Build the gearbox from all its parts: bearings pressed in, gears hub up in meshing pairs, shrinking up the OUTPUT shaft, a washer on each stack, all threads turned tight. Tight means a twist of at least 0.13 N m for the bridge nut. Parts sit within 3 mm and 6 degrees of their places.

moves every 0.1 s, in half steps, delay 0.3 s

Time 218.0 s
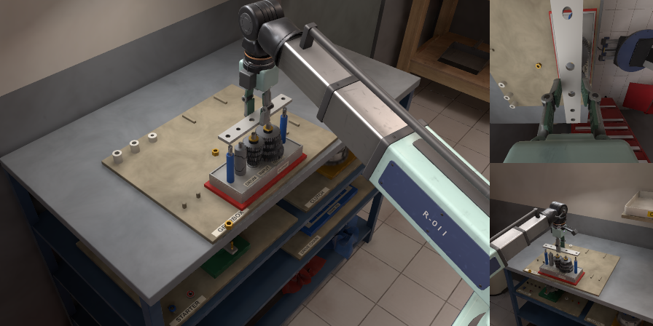C542 R507659468499600500574501433033e521607448

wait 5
R500502500
R500506500
R502510501
R502514501
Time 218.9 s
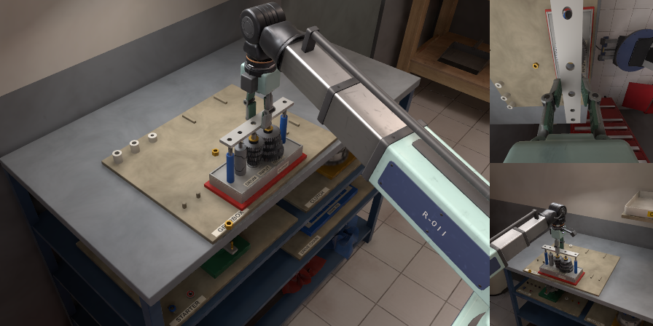C542 R508660468499600500574500433033e522608448

R502514501
R500514500
R500514500
R500514500
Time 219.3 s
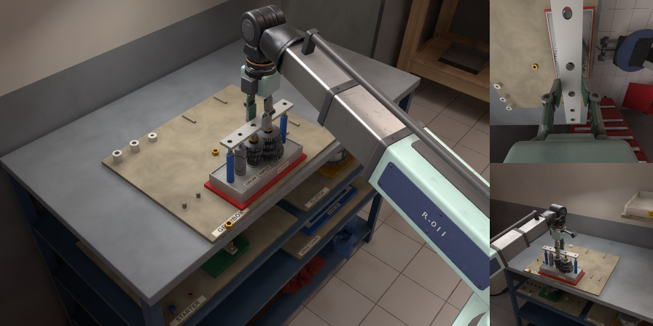C542 R508662468499600500574500433033e522610448

R500514500
R500514500
R500514500
R500516500
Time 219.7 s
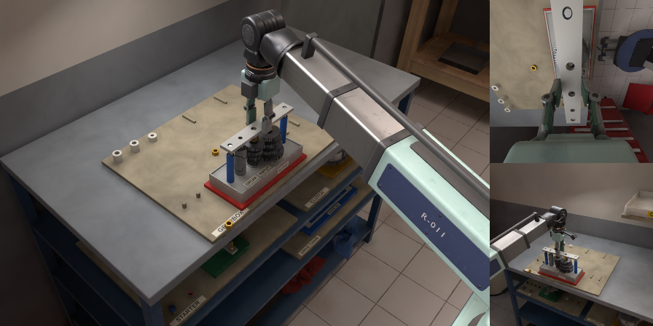C542 R508664468499600500574500433033e522612448

R500516500
R500514500
R500510500
hold
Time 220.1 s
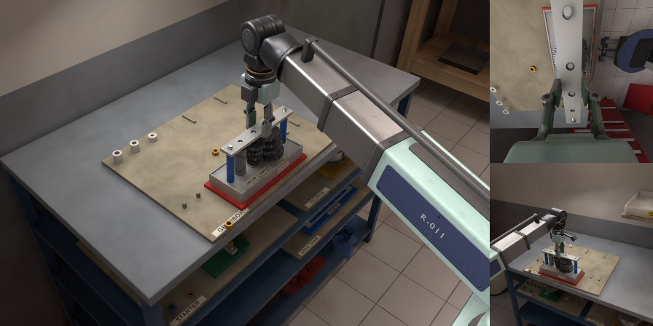C542 R508667468499600500574500433033e522614448

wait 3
R500504500
hold
R499504502
hold
R503502499
hold
R501504498
R498504499
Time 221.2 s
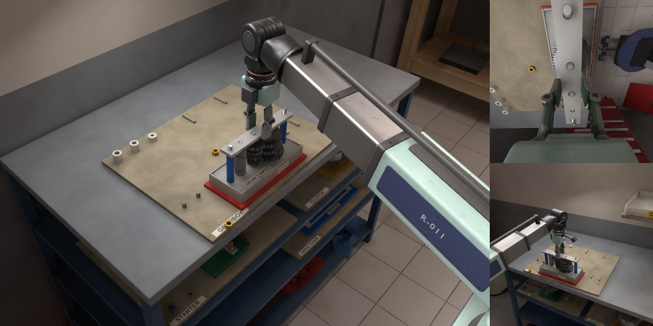C542 R508668468499600499574500433033e522615448

R496502498
R501500498500500500500
hold
R503502499
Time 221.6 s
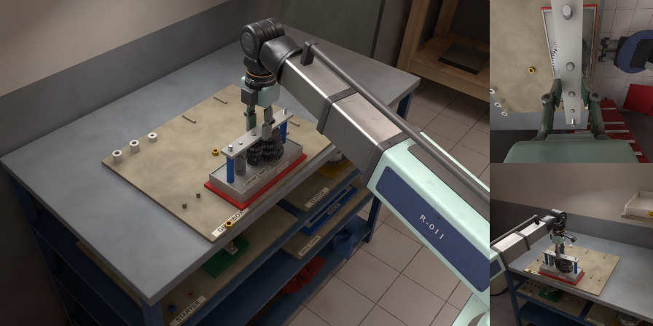C542 R508668468500600500574500433033e522615447

R500504500
hold
R500506500500500500500
R500506500503500499500
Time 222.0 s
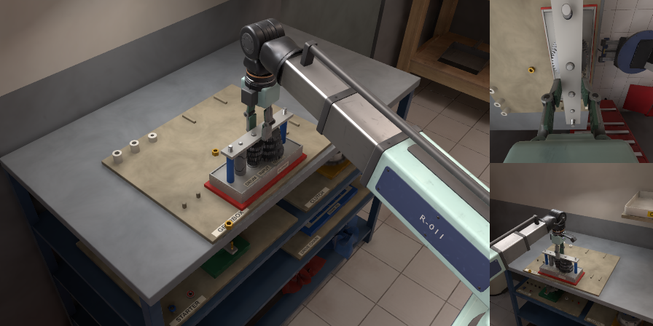C542 R508668467500600501574500433033e522615447

R502506501505500496500
R502506501506500494500
R501506503507500495500
R501504503
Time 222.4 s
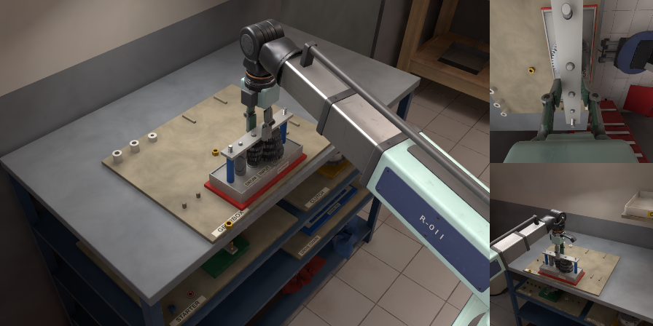C542 R508668467500600501574501433033e522616447

hold
R501504503502500496500
hold
hold
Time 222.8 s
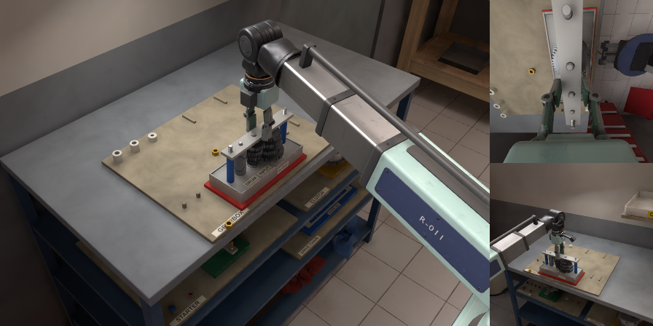C542 R508668467502600503574501433034e521616446

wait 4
R500502500
hold
R500504500
R501504503
hold
hold
